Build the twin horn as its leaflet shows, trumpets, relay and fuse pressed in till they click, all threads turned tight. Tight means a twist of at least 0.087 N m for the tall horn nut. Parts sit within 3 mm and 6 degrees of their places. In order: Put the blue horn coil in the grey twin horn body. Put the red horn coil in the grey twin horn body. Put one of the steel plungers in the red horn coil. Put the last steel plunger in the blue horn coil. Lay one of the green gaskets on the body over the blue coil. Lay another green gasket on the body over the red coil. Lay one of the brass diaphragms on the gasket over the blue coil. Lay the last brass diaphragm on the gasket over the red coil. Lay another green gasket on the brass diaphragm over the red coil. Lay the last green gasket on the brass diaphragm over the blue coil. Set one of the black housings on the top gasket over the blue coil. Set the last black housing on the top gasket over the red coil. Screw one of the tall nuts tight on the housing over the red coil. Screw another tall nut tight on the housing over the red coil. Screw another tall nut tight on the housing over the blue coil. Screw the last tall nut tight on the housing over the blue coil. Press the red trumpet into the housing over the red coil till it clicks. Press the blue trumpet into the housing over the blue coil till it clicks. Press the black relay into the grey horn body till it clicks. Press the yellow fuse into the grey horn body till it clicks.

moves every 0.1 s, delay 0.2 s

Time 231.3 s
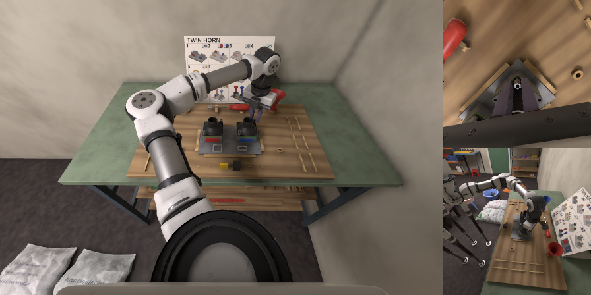C552 R537617379500600500589500455016e461565330 E500552

R500500500500442500500
R500500500499441500500
R500499499499441500500
R500499500500441500500
R500499500500441500500
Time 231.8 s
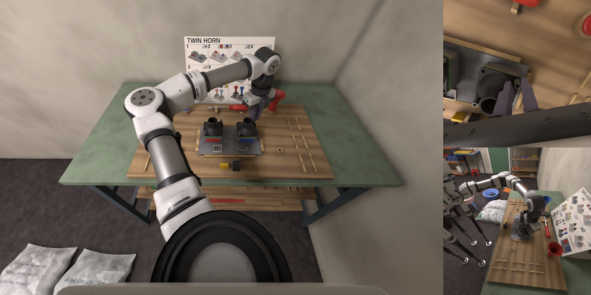C552 R537617379500600500582500558016e461563330 E500552

R500500500500441500500
R500500500500441500500e501497500
R500500500500441500500
R500500500500442500500
R500499500500442500500
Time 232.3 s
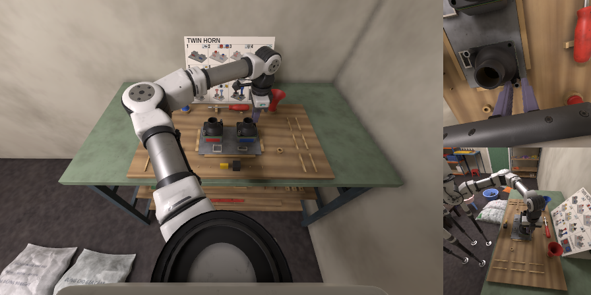C552 R537617379500600500486500599016e461560330 E500552

R500500500500441500500
R500500500500441500500
R500499500500441500500
R501499500500441500500
R500500500500441500500e501494499
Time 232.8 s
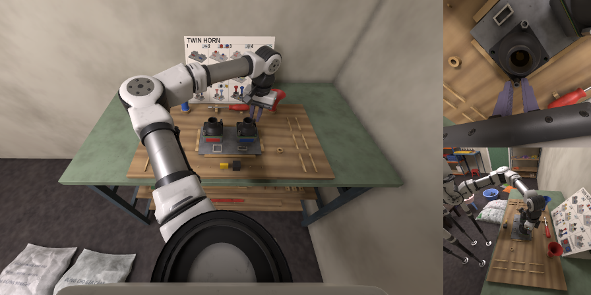C552 R537616379500600500406500534016e462556329 E500552

R500500500500441500500
R500500499500441500500
R500500499500442500500
R501500500500442500500
R500501500500445500491
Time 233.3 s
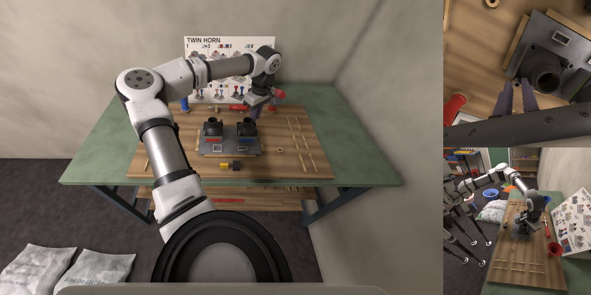C552 R537616379500600500427500432016e463551328 E500552

R500502500500465500500
R500501500500487500500
hold
R500500500
hold
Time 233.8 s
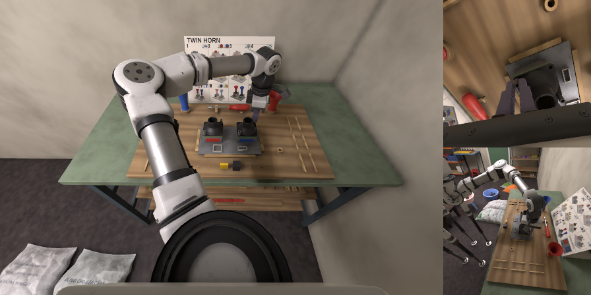C552 R537617379500600500482500402009e464547327 E500552

R500500500500500500497
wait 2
R500500500500525500500
R500500500500549500500
R500500500500558500500
R500500500500558499500
R500500500500559499500
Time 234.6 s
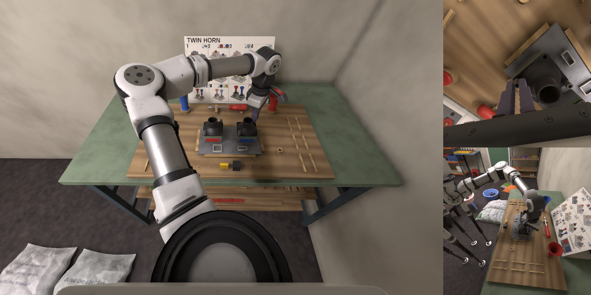C552 R537617379499600500440500420009e463549328 E500552

R500500501500559500500
R500500501500559500500
R500500501501559500500
R500500501501559499500
R500500501500559499500
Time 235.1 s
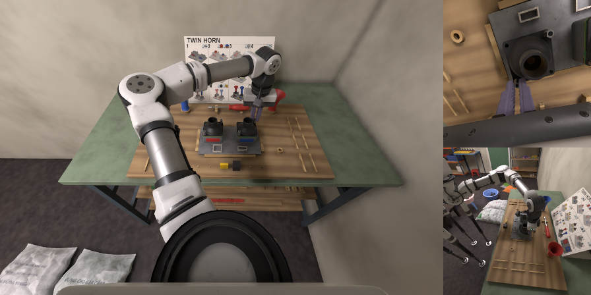C552 R537617379500600500401500516009e462554329 E500552

R500500501500559500500
R500500501501558500500
R500500501501558500500
R500500501500559500500
R500500501500559500500
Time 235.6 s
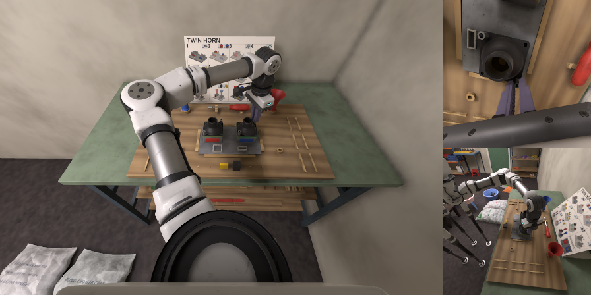C552 R537617379500600500469500595009e462558329 E500552

R500500501500559499500
R500500501500559499500
R500500500501559500500
R500500500501559500500
R500500500500559500500
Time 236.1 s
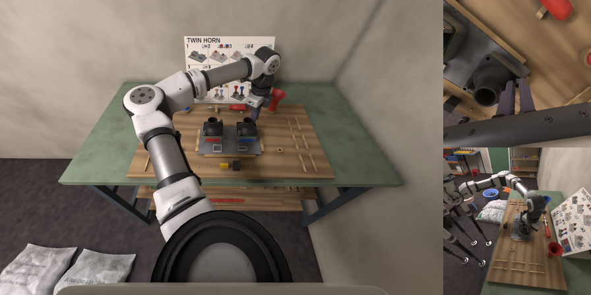C552 R537617379500600500570500571009e461562330 E500552

R500500500500559500500
R499500500500558500500
R499500500500558500500
R499500500500555500507
R499500500500535500500
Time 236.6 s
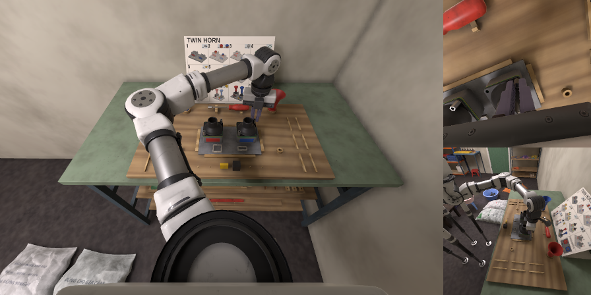C552 R537617379500600500596500471009e461564330 E500552

R499500501501513500500
hold
hold
hold
R501500499500496500500
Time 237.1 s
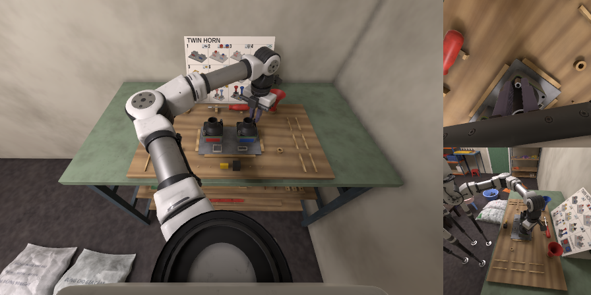C552 R536617379500600500575500434016e461565330 E500552

R501498499499476500500
R500497500499454500500e502498501
R500498500500443500500
R500500500500441500500
R500500500500441500500
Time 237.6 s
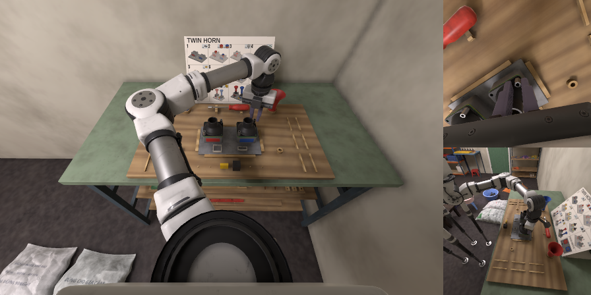C552 R537616379500600500597500474016e461564330 E500552

R500500500500441500500
R500500500500441500500
R500500500500441500500
R500500500500441500500e499498499
R500500500500441499500
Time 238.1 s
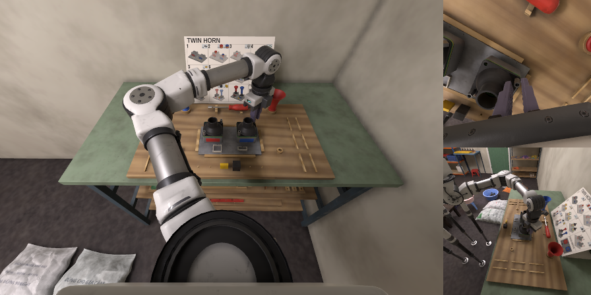C552 R537616379500600500567500574016e461561330 E500552

R500500500500441499500
R500500500499442500500
R500500500499442500500
R500500500500441500500
R500500499500441500500
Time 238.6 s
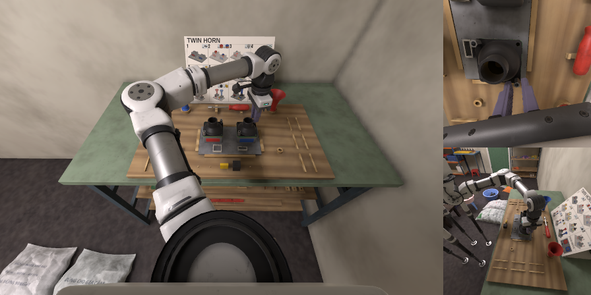C552 R537616379500600500466500594016e461559330 E500552

R500500500500441500500
R500500500500441500500e501493499
R500500500500441500500
R500500500500441500500
R501500500500441500500
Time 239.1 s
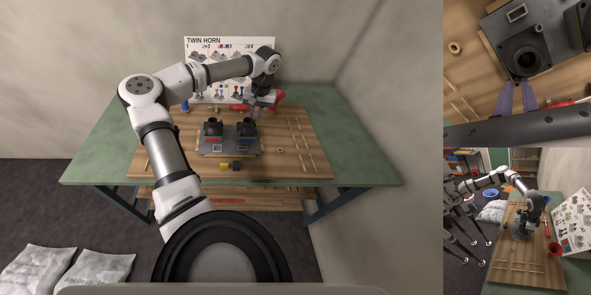C552 R537616379500600500401500513016e462555329 E500552

R501500500500442500500
R500500500500442500500e502493499
R500500500499441500500
R500502500499445500491
R500502500500465500500
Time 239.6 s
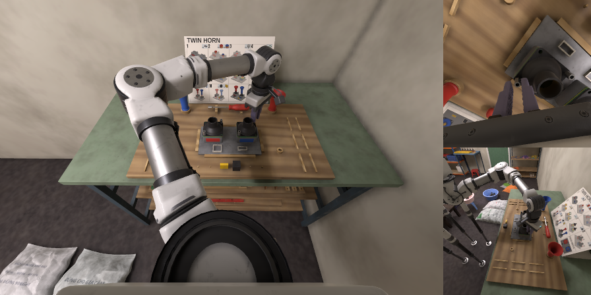C552 R537616379500600500443500418016e463550328 E500552

hold
hold
R500501500500500500500
R500501500500500500497
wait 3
R500501500500524500500
R500501500500549500500
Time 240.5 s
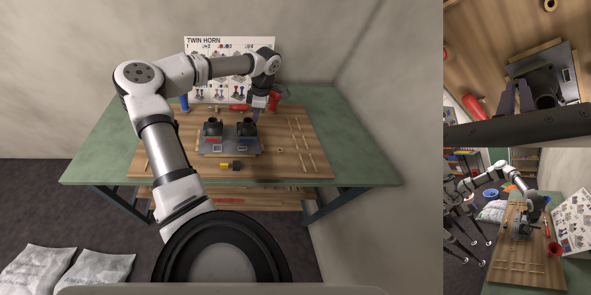C552 R537617379500600500481500402009e463547328 E500552

R500501500500559500500
R500501500500559500500
R500500500500559500500
R500500501500559500500
R500500501500559499500
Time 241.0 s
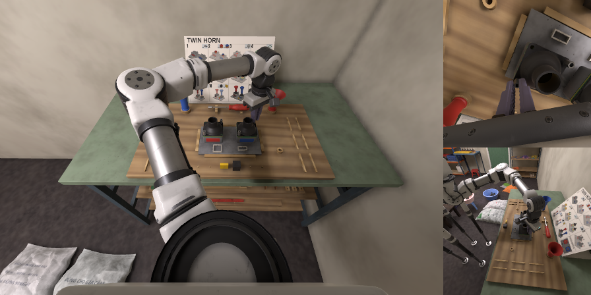C552 R537617379500600500412500453009e463551328 E500552

R500500501500559499500
R500500501501559500500
R500500501501559500500
R500500501500559499500
R500500501500558499500
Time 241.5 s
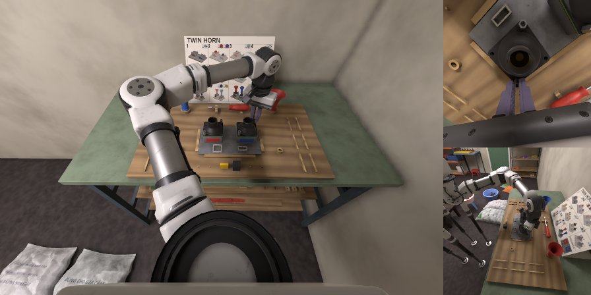C552 R537617379499600500418499557009e462556329 E500552

R500500501501558500500
R500500501501559500500
R500500501500559500500
R500500500500559500500
R500500500500559500500
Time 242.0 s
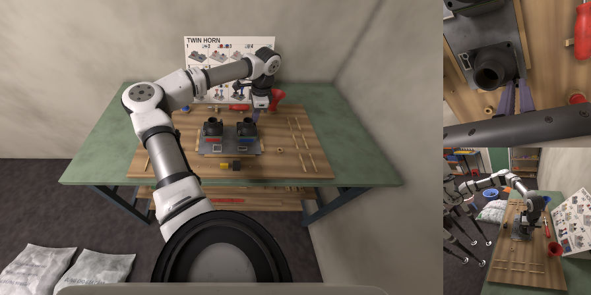C552 R537617379500600500512500599009e461560330 E500552

R500500500500559500500
R500500500500559500500
R500500500500559500500
R500500500500558500500
R500500500500558500500
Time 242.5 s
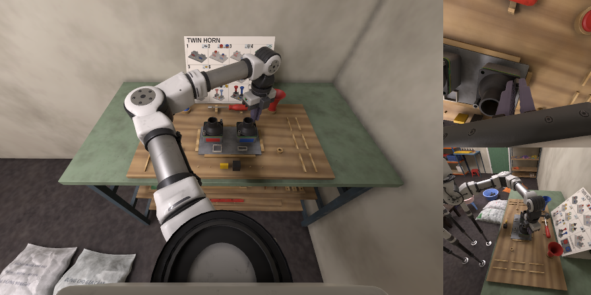C552 R537617379500600500594500535009e461563330 E500552

R499500500500559500500
R499500500500555500507
R499500500500535500500
hold
R499500500500502500500
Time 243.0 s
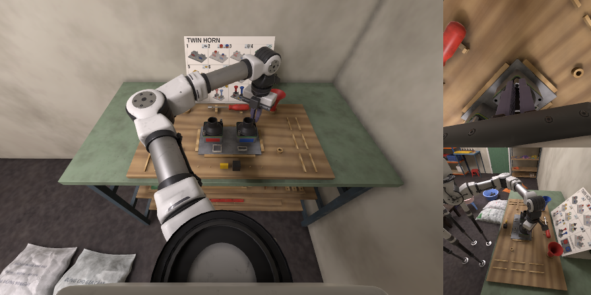C552 R537617379500600500579500438009e461565330 E500552

R500500500500496500500
R501499500500476500500
R500497500500454500500
R500498500500443500500e500499500
R500500500500441500500
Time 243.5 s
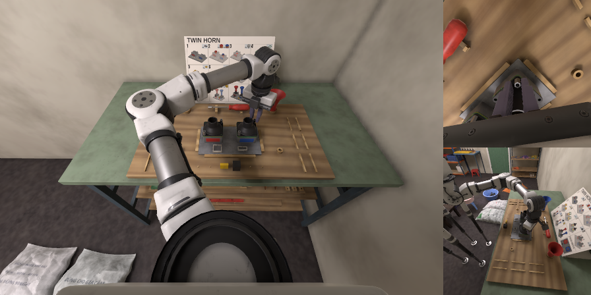C552 R537616379500600500593500464016e461564330 E500552

R501500500500441500500
R500500500500441500500
R500500500500441500500
R500500500500441500500
R500500500500441500500
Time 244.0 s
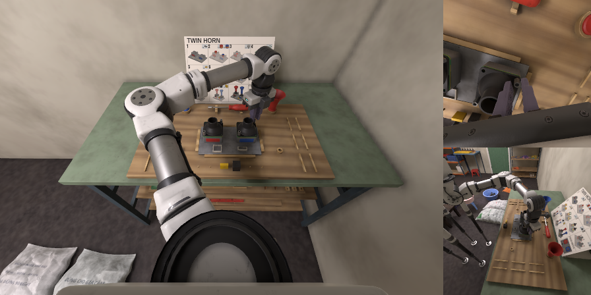C552 R537617379500600500575500566016e461562330 E500552

R500500500500441499500
R500500500500441499500
R500500500500442500500
R500500500500442500500
R500500500500441500500e500496499
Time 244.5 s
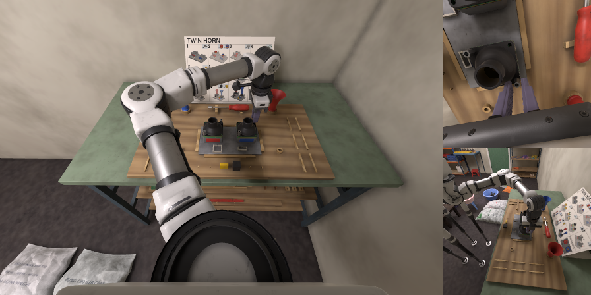C552 R537617379500600500486500599016e461559329 E500552

R500500500499441500500
R500499500499441500500
R500499500500441500500
R500500499500441500500
R500501499500441500500
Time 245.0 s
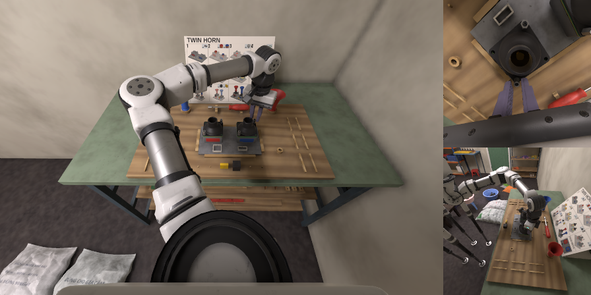C552 R537616379500600500406500534016e462556329 E500552

R501500500500441500500
R500500500500442500500e502492499
R500500500500442500500
R500501500500441500500
R500501500499445500491
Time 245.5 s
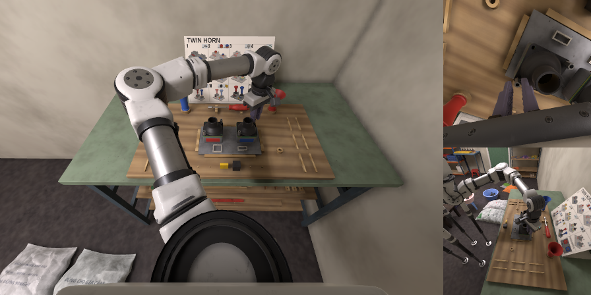C552 R537616379500600500426500433016e462551328 E500552

R500502500499465500500
hold
hold
hold
hold
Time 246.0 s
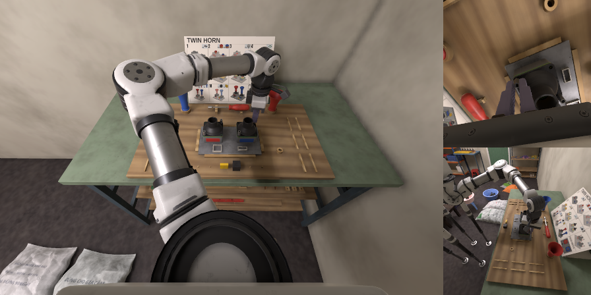C552 R536617379500600500481500402009e464547327 E500552

R501500500500500500497
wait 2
R500500500501524500500
R500500500501548500500
R500500500500558500500
R500500500500559500500
R500500500500559500500
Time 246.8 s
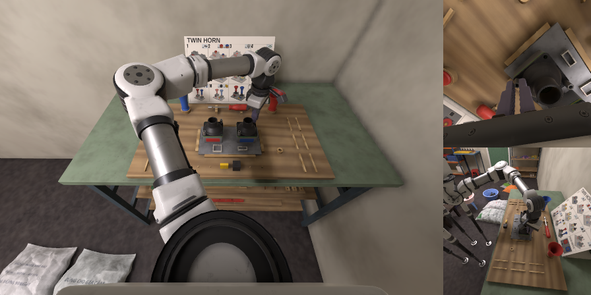C552 R537617379500600500440500420009e463548328 E500552

R500500500500559500500
R500500500500559499500
R500500500500558499500
R500500500500558500500
R500500500500559500500
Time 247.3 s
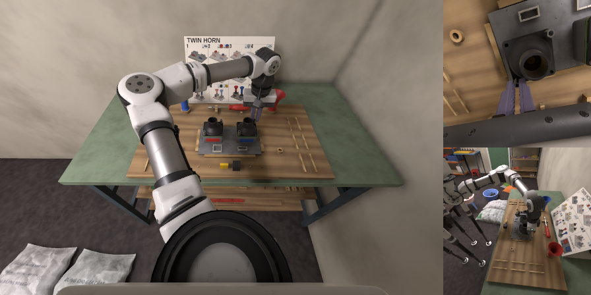C552 R537617379500600500401500516009e462554329 E500552

R500500500500559500500
R500500500500559500500
R500500500500559500500
R500500500500558500500
R499500501500558500500
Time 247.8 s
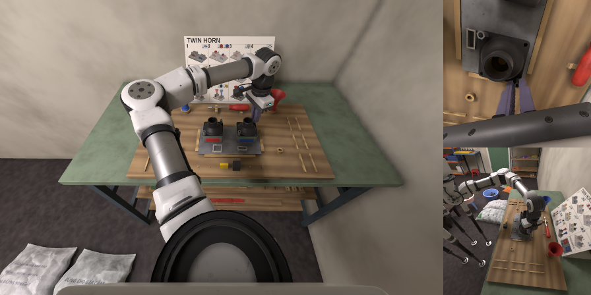C552 R537617379500600500469500595009e462558329 E500552

R499500501500559499500
R499500501500559500500
R500500501500559500500
R499500501500558500500
R499500501501558500500
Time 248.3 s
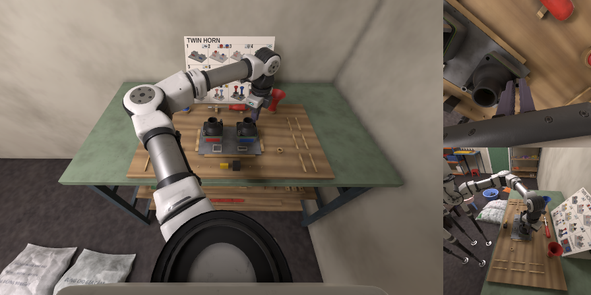C552 R537617379500600500577500564009e461562330 E500552

R499500501501559500500
R499500501501559500500
R499500501500559500500
R499500501500554500507
R499500501501534500500
